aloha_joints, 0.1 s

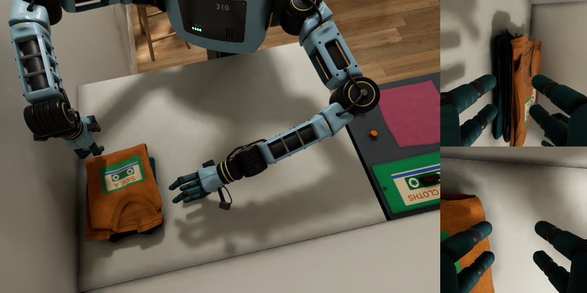R joints 118 32 -123 77 -68 92 5, 529 -252 113, -12 -21 -97, -85 -49 21, 43, tips 19 -30 131, 19 30 131, -19 30 131, -19 -30 131. L joints 72 48 -86 97 -85 15 -18, 602 44 77, 54 -76 -37, 22 -30 93, 36, tips 19 26 131, 19 -26 131, -19 -26 131, -19 26 131. Torso joints 559. Base. Camera 675 207 754, -33 -13 -93, -28 96 -4
[1.265, 0.841, -1.506, 1.700, -1.491, 0.257, -0.322, 0.32, 0.019, 0.026, 0.131, 0.019, -0.026, 0.131, -0.019, -0.026, 0.131, -0.019, 0.026, 0.131, 2.065, 0.558, -2.151, 1.348, -1.195, 1.613, 0.094, 0.39, 0.019, -0.030, 0.131, 0.019, 0.030, 0.131, -0.019, 0.030, 0.131, -0.019, -0.030, 0.131, 0.559, 0.000, 0.000, 0.000]

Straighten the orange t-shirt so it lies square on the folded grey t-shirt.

[1.265, 0.834, -1.510, 1.696, -1.499, 0.254, -0.314, 0.20, 0.019, 0.018, 0.129, 0.019, -0.014, 0.128, -0.019, -0.015, 0.128, -0.019, 0.014, 0.128, 2.065, 0.558, -2.151, 1.348, -1.195, 1.613, 0.094, 0.39, 0.019, -0.030, 0.132, 0.019, 0.029, 0.131, -0.019, 0.030, 0.132, -0.019, -0.029, 0.131, 0.559, 0.000, 0.000, 0.000]
